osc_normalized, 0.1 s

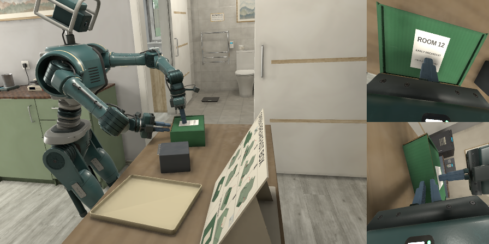R 428 -33 59, 92 30 -24, 25 0 97, 13. L 509 -32 87, 14 -1 -99, -3 -100 0, 0. Base. Camera 556 -1370 522, -4 95 -31, 100 2 -6

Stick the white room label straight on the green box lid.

[0.000, 0.000, 0.000, 0.000, 0.000, 0.000, 0.76, -0.021, 0.006, -0.003, 0.000, 0.000, 0.000, 1.00, 0.000, 0.000, 0.000]
